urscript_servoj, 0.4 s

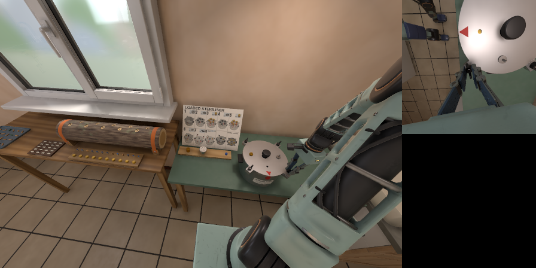R joints 40 30 4 112 -3 38 -138, 391 -270 194, 0 1 -100, 98 22 0, 17. Torso joints 439. Base. Camera 0 144 797, 70 7 -71, 11 -99 0
servoj([0.7059, 0.5238, 0.0708, 1.9548, -0.0442, 0.6697, -2.4041])
rq_move(224)
set_torso([0.439])
set_base([0.000, 0.000, 0.0000])

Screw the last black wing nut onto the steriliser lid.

servoj([0.7066, 0.5416, 0.0701, 1.9555, -0.0467, 0.6500, -2.4032])
rq_move(240)
